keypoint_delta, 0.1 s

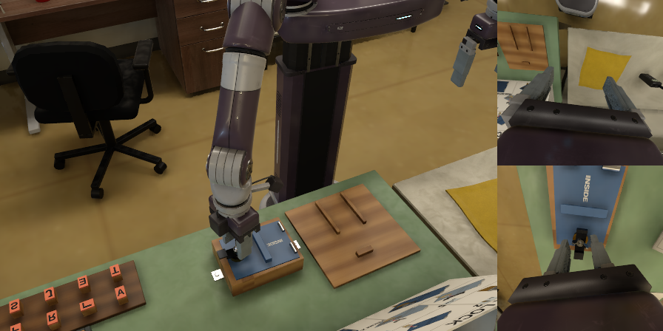R -38 732 528, 1 100 2, 63 1 -78, 39. L 454 494 763, 0 100 0, 95 0 30, 94. Base. Camera 818, -1 70 72, 100 2 0

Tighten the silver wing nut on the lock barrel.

R500500500481500476517499524 L500500500 B500500500
